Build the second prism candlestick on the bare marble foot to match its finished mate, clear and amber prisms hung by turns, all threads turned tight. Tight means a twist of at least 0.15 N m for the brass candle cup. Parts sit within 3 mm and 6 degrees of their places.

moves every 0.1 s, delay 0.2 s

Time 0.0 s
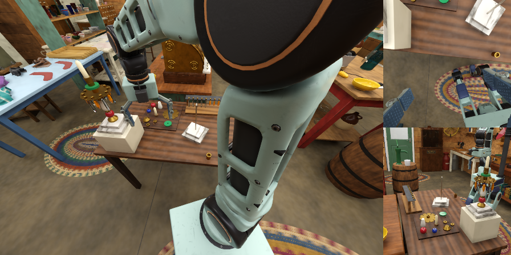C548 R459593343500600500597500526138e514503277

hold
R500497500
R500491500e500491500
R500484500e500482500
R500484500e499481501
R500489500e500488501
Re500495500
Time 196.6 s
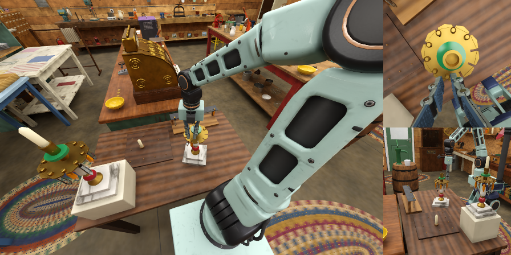C548 R499614347500600501600500493017e547506282

R491454513
R487458519499499500500
R485469525
R485479530e489504528
R484489535500499500504e500512542
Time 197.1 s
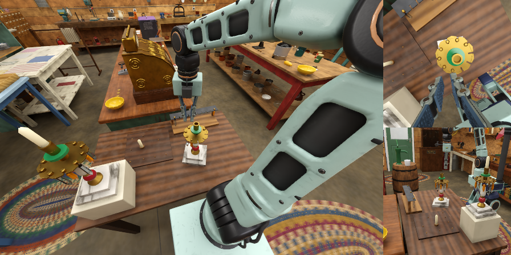C548 R494591354500600501600500495017e543505284

R486502542e502519552
R487513546500499500500e500523553
R490522546501499500500e498525549
R495527544501499500500e497525543
R499530542e497525537
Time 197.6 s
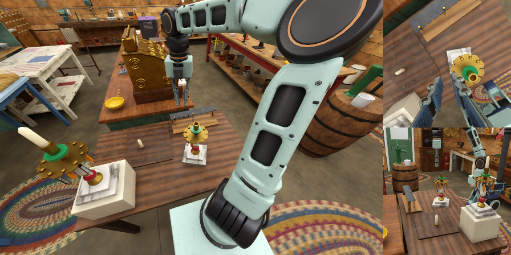C548 R487592378500600499600500496021e542516311

R502531540502499500500e498525532
R505533538
R507534537501499501500
R509535536501499501500
R512536535
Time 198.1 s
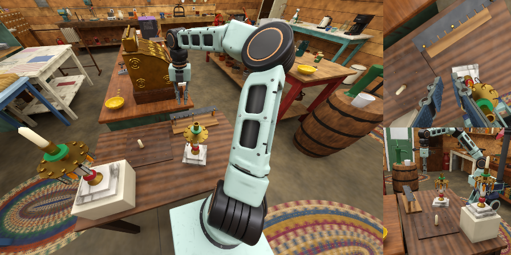C548 R487608397501600499600499498021e540531331

R514536533502499500500
R515537532e502530520
R517537530501499501500
R518538528
R518537525
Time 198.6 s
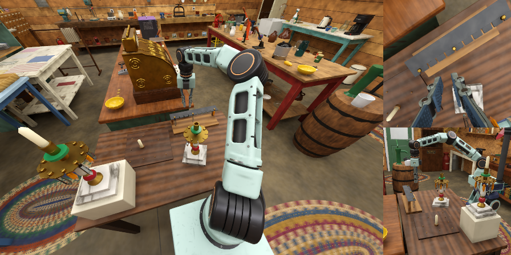C548 R495631417500600499600500500021e539548343

R514533518
R509524511501499500500
R505514505
hold
R501501500
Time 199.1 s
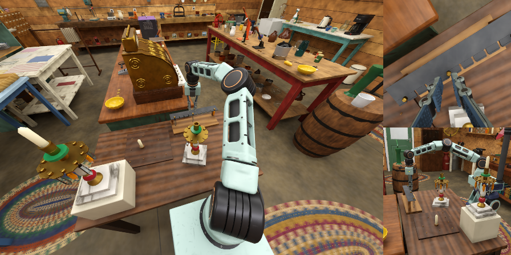C548 R501646425500600499600500501021e538559348

hold
hold
R501505499501500500500
R502511498
R502512499
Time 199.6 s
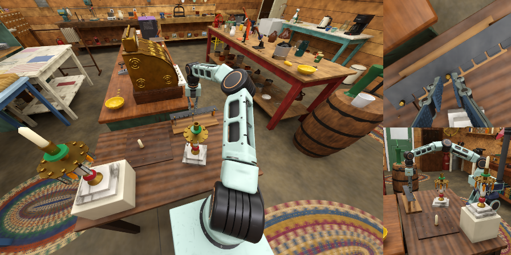C548 R502646425500600500600500501021e539559348

R501510500e503506502
R500506500e502505502
R500503500e501502501
R499500500
R499500500500500500486
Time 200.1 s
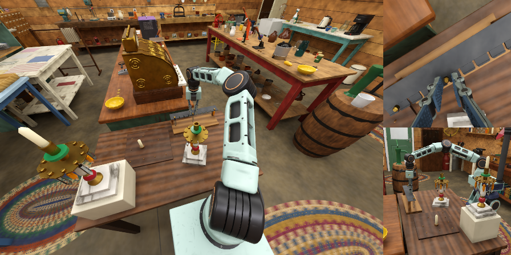C548 R502652425500600500600500501021e540561349

hold
R500500500
hold
hold
hold
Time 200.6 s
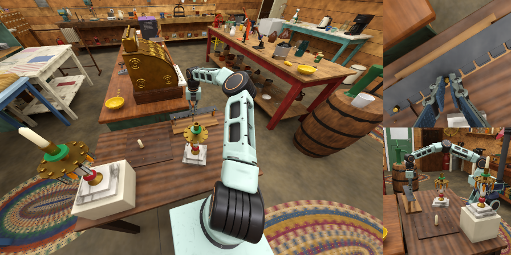C548 R502652425500600500600500501012e540561349

R500498500
R500496500
R501496497
R503498492
R504499488
R505499486
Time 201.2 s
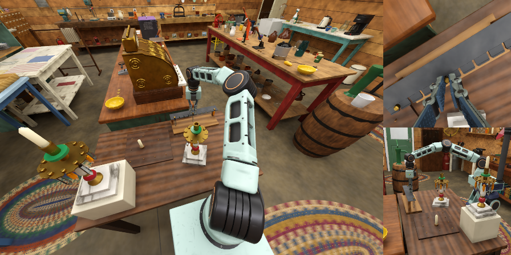C548 R502651424500600500600500501011e542559347

R505495483
R507488479499498500500
R510482471500496500500e520476481
R514480461500494500500e525470473
R519480455499493500500e526468468
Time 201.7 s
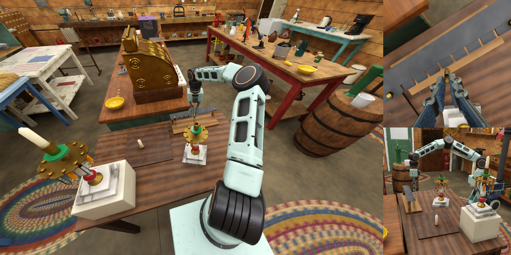C548 R506647414500600501600500503011e550548340

R522481454498492500500e525469465
R525482455498491500500e524471463
R527480457499491500500e522473460
R528477459499491500500e519475457
R527475460498491500500e515477456
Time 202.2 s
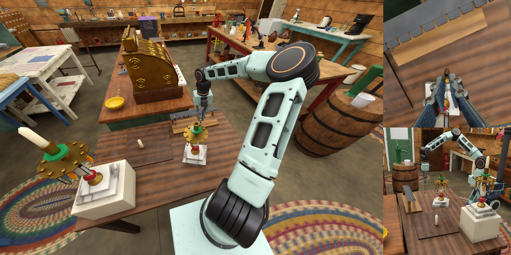C548 R519635388500600502598499519011e563531319

R523475459498491500500e512478454
R519477456499491500500e508478452
R512482452499491500500e503480451
R504488448498491500500e500483452
R493494449498491500500e498487460
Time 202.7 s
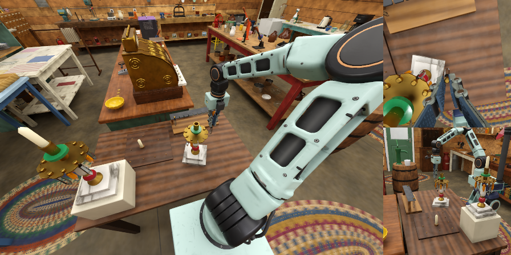C548 R530623363500600502593499536011e568517292

R481500453499491500500e497491470
R470505461499492500500
R461506471499493500500
R462504483499495501500
R471502494499497501500
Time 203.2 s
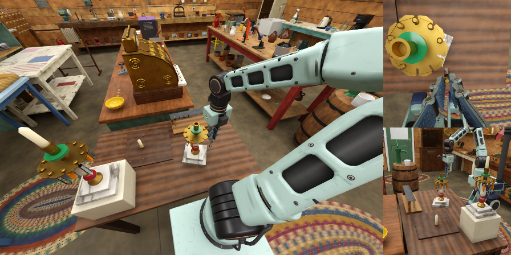C548 R520623341501600501587499549011e564511278

R483500499499498501500
R493499501
R498499500
hold
R500500500
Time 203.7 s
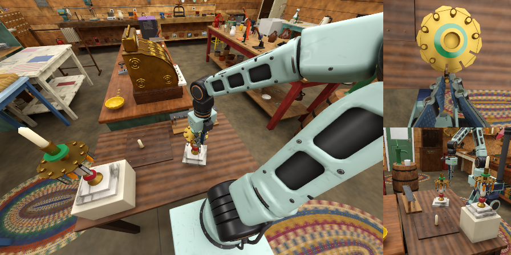C548 R509624338500600500585500553011e560510282

R499501502
R497502505
R496502509
R496501511
R497500510
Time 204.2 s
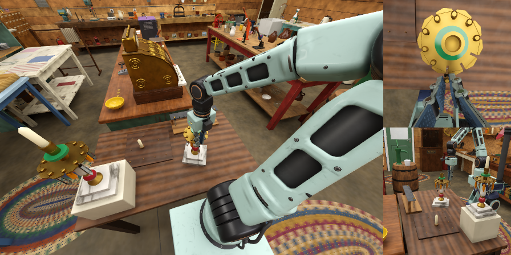C548 R508625341500600500585500553011e558510284

R498500509
R499501507501500500500
R499502504
R500502501
R500502500
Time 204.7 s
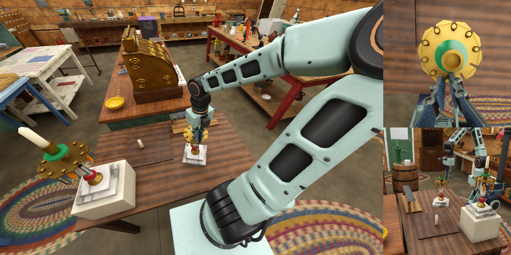C548 R507625345500600501585499553011e557510287

R500502500500500500510
R500501500500500500506
hold
R500500500
R500495500
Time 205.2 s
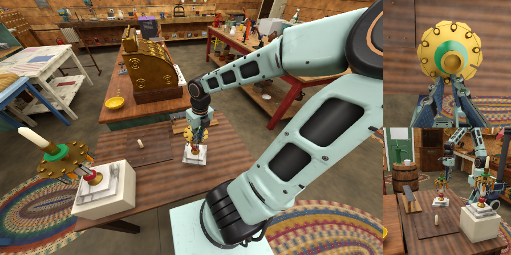C548 R507626345500600501585499553017e556510288

R500488500
R502478502500501500500
R507467505500503500500
R515464511499505500500
R524468520499506500500
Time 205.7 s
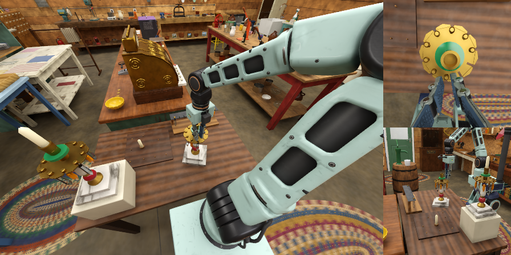C548 R509616346500600501586499551018e558510283

R531478529500507500500
R533489535500507500500e508507513
R532498538500508500504e508509522
R531506541500508500500e508512527
R528510542500508499500e509515531
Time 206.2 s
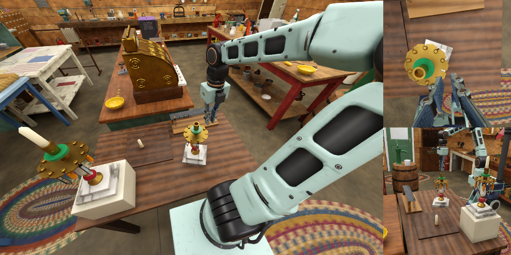C548 R524606362499600500592500539019e563513286

R525513543501508499500e509518534
R522515544501508499500e508520535
R520517544501509499500e506523536
R517519545501509499500
R514521546501509500500
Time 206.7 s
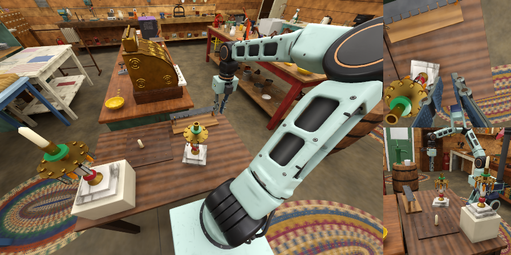C548 R538613385500600499597500524022e568524306

R511522546502508500500
R509523546502508499500
R506523545501508499500e492533537
R503525546501508500500e489536537
R501527546501508500500e483537536
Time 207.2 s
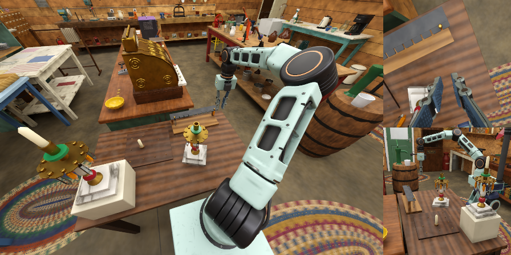C548 R544625410500600499600500509022e566541327

R498528545502507499500e478539535
R496529541502507499500
R495530537501506499500
R495527529501505499500
R496522517502503499500
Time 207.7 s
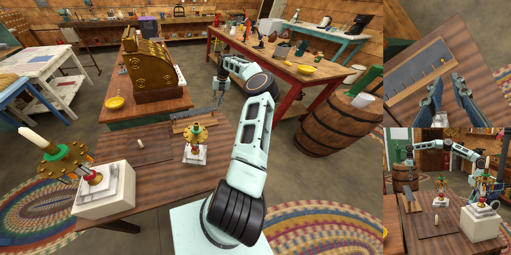C548 R543642434499600499600500494022e552564346

R498513508
R499505503501501500500
hold
hold
hold
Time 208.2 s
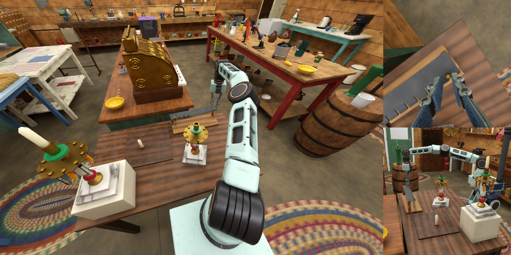C548 R542647437500600500600500492021e547571350

R502506501
R503511501
R501512500
R500510500
R500506500
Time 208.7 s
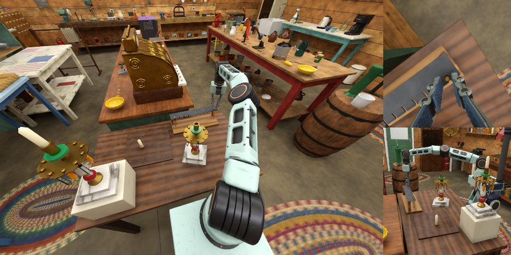C548 R543650437500600500600500492022e548572350

R500503500
hold
hold
R500500500500500499486
hold
R500500500
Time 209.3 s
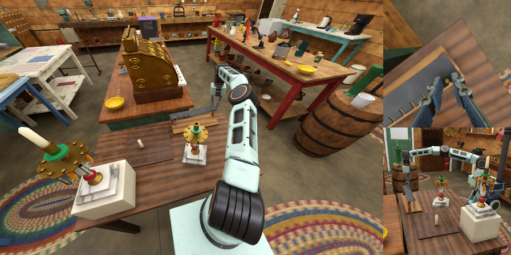C548 R543652437500600500600500492021e548573350

hold
hold
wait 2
R500498500
R500496499
R502496494
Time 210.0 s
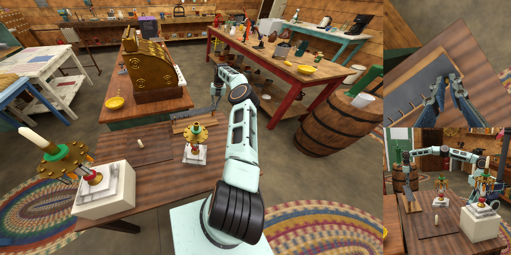C548 R543652437501600500600499492011e548573350

R503498490
R504499487
R504499486
R505493483500498501500e521483485
R504486478500496501500e522477482
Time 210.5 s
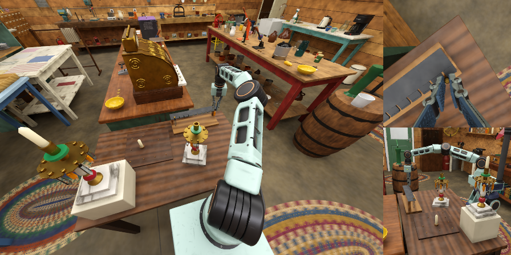C548 R544651433501600501600499492011e555565346

R503481467500495500500e524468475
R502479458500493500500
R501479453499491500500
R499481452498491501500
R496483452498490501500e515470465
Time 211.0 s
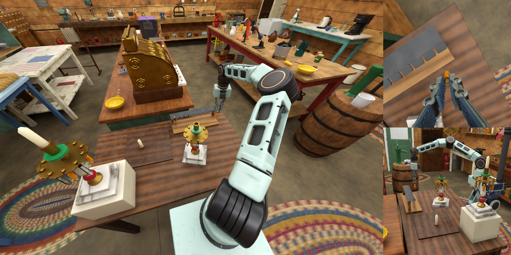C548 R546641413501600502600499504011e568547330

R494484452499490500500e512472465
R493485452499490500500
R492487451498489501500
R490487451498489501500
R488488452499489500500e499478464
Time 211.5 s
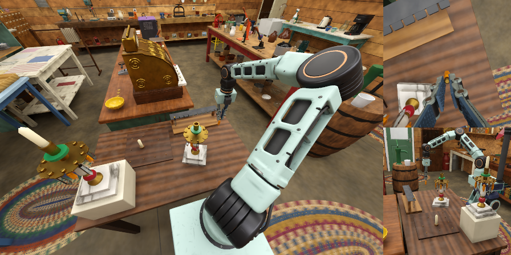C548 R543633388501600502598499521011e573530309

R485488453499490500500e498480465
R483489453499490500500
R480490454499490501500
R477491455498490501500
R473492461498492501500e492490477
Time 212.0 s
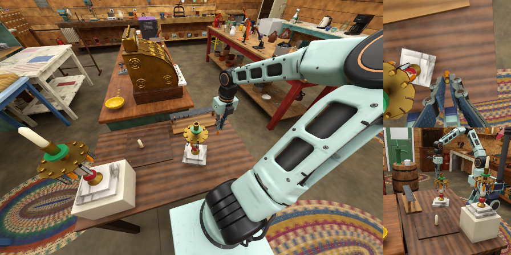C548 R535627362501600502592498540011e569517288

R471494469499493500500e494493484
R475496479499495500500e495495493
R482498489499497501500e497498500
R490499497
hold
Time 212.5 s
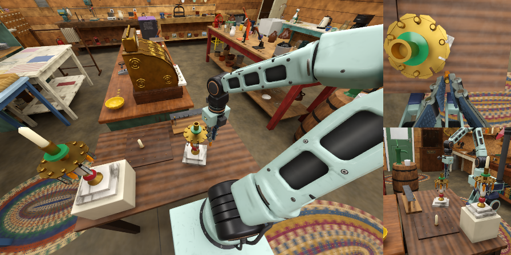C548 R521625344501600501586499551011e564512281

hold
hold
R495500503
R491500506
R491500507
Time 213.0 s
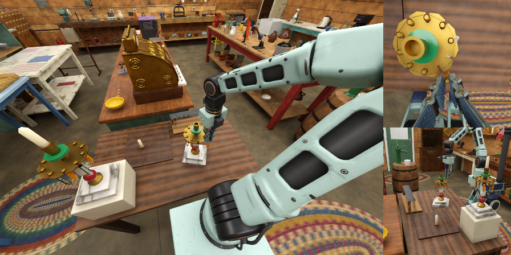C548 R520624344500600500586500551011e564512282

R492500507
R493500507
R493500506
R496501504
R498503502
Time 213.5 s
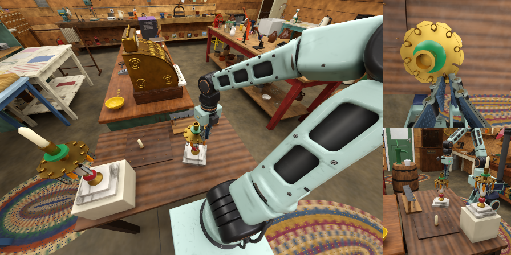C548 R515625348500600500586499551011e561512287

hold
R500502500500500500510
R500501500500500500506
hold
hold
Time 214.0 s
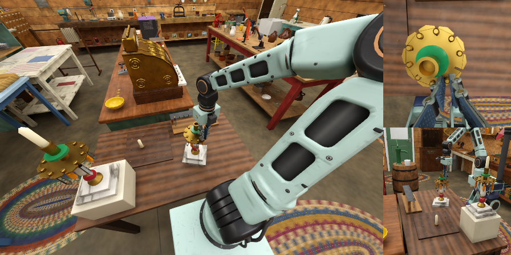C548 R514626349500600500586499551013e561512288

R500499500
R500492500
R500482500
R499468501
R498458504
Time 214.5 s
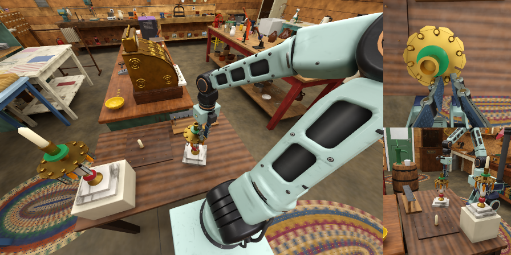C548 R514622349500600501586499551017e561512286

R494452509500501500500
R489453515
R482463525499502500500e484497517
R476475534499502500504e479500531
R473490539e481505541
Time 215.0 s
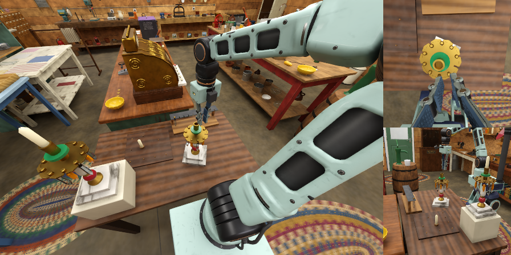C548 R509598356500600501587500550018e557510284

R473503539500501500500e486511546
R472513540501502500500e488518550
R472521541501502500500e488522550
R473527539501502500500e487524547
R474531538e485526544
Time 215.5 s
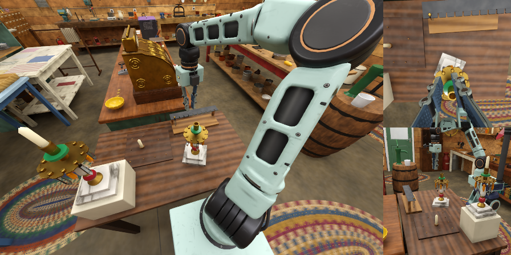C548 R493601379501600499588500547022e549517310

R475534537502502501500e483528540
R476535535e482529536
R477536534501502501500e480531534
R477538533e479532532
R478541532501502500500e478534529
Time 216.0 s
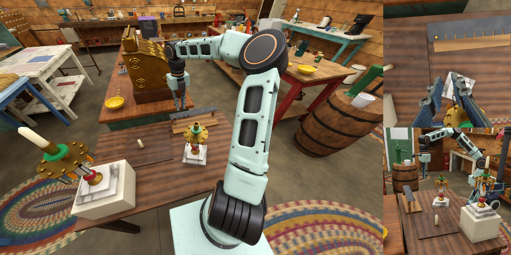C548 R480620399500600499590500544022e538534333

R480541530e478534525
R482541527502501501500e479533521
R483541524502501501500e480532518
R488534517e486526513
R494524510
